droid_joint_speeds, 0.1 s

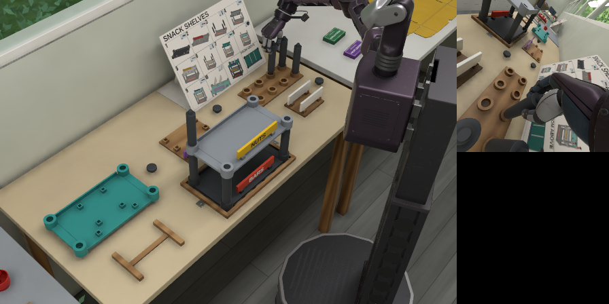R joints 97 68 -123 55 -32 67 87, 475 -449 136, 0 0 -100, 49 87 0, 21, tips 13 22 104, 20 55 105, 5 55 105, -8 34 51, -17 33 46. Torso joints 686. Base. Camera 29 1295 1405, 23 -66 -71, -94 -34 1

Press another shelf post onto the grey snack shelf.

[0.03, 0.00, 0.01, 0.00, -0.02, 0.03, 0.03, 0.92, 0.000, 0.000, 0.000, 0.000, 0.000, 0.000, 0.000, 0.000, 0.000, 0.002, -0.002, -0.020, -0.007, 0.001, -0.020, 0.000, 0.000, 0.000, 0.00]
